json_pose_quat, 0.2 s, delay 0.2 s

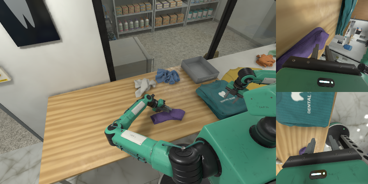R 380 -320 221, -1 0 -100, -94 -35 1, 48. L 527 36 56, -35 -79 -50, -19 -46 87, 23. Base. Camera -24 441 990, 64 -19 -74, -30 -95 -2
{"right": {"position": [0.380, -0.320, 0.221], "rotation": [0.001, 0.821, -0.571, -0.004], "gripper": 0.048}, "left": {"position": [0.527, 0.036, 0.056], "rotation": [0.491, 0.847, -0.175, -0.106], "gripper": 0.023}, "base": [0.000, 0.000, 0.000]}

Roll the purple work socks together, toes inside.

{"right": {"position": [0.380, -0.319, 0.221]}, "left": {"position": [0.536, 0.057, 0.075], "rotation": [0.463, 0.863, -0.178, -0.099], "gripper": 0.028}}
